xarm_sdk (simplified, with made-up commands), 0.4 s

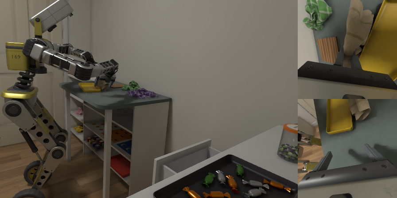R 444 -1 878, -24 59 -77, 96 24 -12, 100. L 450 269 892, 52 7 -85, -84 -12 -53, 20. Base. Camera 287 -1490 1142, 32 92 -23, 95 -31 7
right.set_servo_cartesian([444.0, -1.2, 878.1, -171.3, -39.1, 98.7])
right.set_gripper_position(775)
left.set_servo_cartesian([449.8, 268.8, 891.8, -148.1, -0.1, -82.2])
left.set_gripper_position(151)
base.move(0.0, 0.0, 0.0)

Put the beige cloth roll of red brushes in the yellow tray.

right.set_servo_cartesian([443.8, -1.5, 878.2, -171.4, -39.1, 98.7])
left.set_servo_cartesian([423.9, 265.5, 891.4, -148.2, -0.1, -82.2])
left.set_gripper_position(74)
